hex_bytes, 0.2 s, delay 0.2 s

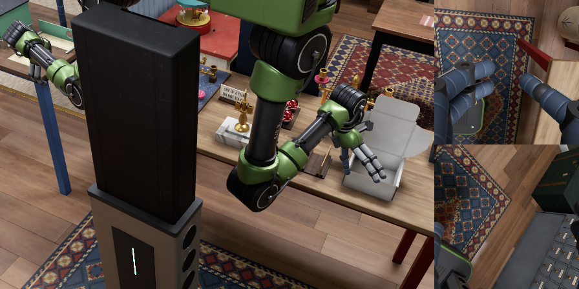R 460 934 966, 45 77 -45, 29 -60 -74, 126, tips 0 -75 146, 12 74 147, -12 74 147. L -564 988 1451, -4 99 11, 44 -8 90, 25, tips 0 21 146, 12 -20 147, -12 -20 147. Base. Camera 1221, 3 66 75, 100 -5 0

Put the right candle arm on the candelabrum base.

7FE80B80B8008008000008008008008008008008008008007F57F87F4800800800CDC80080080080080080080080080081B8387CD
